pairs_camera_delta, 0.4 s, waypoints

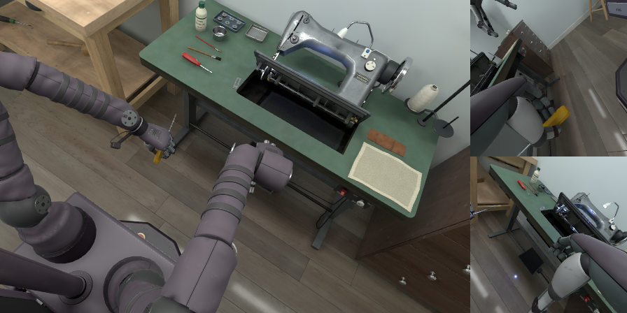R 61 44 887, -13 48 87, 21 -84 50, 114, tips 15 -25 137, 21 109 140, 4 110 141, -13 110 136, -28 111 118. L -274 -10 1090, -5 38 92, -95 -30 7, 15, tips 16 -19 140, 20 -50 142, 4 -49 140, -12 -46 136, -27 -46 121. Camera 1646, 14 -48 -87

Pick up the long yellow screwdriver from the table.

R: position x=+13 y=-49 z=-89 thumb thumb_x=+0 thumb_y=+0 thumb_z=+1 middle middle_x=+0 middle_y=+0 middle_z=+0 ring ring_x=+0 ring_y=+0 ring_z=+0 little little_x=+0 little_y=+0 little_z=-1 | L: position x=+14 y=-49 z=-88 grip=-15 thumb thumb_x=+0 thumb_y=-44 thumb_z=-16 index index_x=-3 index_y=+28 index_z=-16 middle middle_x=+1 middle_y=+14 middle_z=-9 ring ring_x=+1 ring_y=+5 ring_z=-2 little little_x=+0 little_y=-1 little_z=+0
